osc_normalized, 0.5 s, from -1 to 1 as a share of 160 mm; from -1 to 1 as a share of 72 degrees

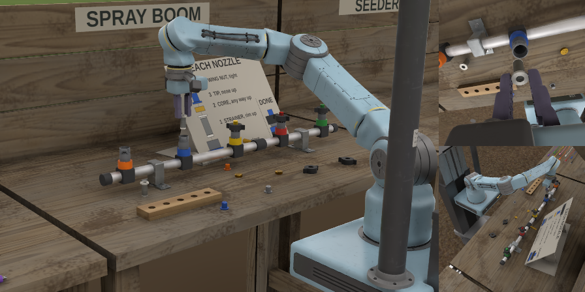R 593 203 999, 0 -1 -100, 2 -100 1, 19. Base. Camera -745 1193 1375, 74 -62 -27, -64 -77 1

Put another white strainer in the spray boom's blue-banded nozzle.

[0.039, -0.030, -0.030, 0.000, 0.000, 0.000, 0.67, 0.000, 0.000, 0.000]
